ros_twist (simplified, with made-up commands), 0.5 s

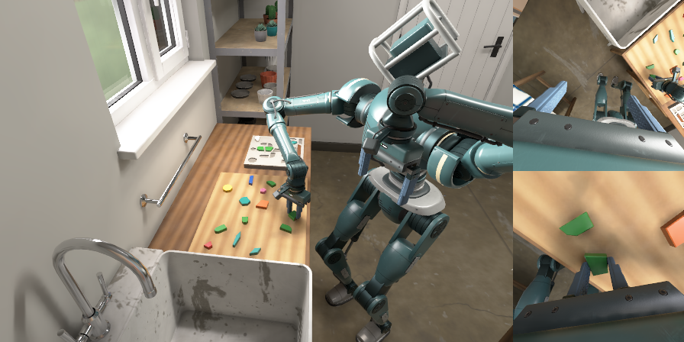R 358 -137 39, 0 0 -100, 35 -94 0, 33. L 381 239 451, 0 0 -100, 0 -100 0, 110. Base. Camera 867 614 887, -35 -74 -58, -90 44 -3

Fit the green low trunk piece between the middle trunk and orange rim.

right_twist: {linear: {x: -0.032, y: -0.114, z: 0.070}, angular: {x: 0.00, y: 0.01, z: -0.23}}
right_gripper: {position: 0.000}
left_twist: {linear: {x: 0.000, y: 0.000, z: 0.000}, angular: {x: 0.00, y: 0.00, z: 0.00}}
left_gripper: {position: 0.110}
cmd_vel: {linear: {x: 0.000, y: 0.000}, angular: {z: 0.000}}
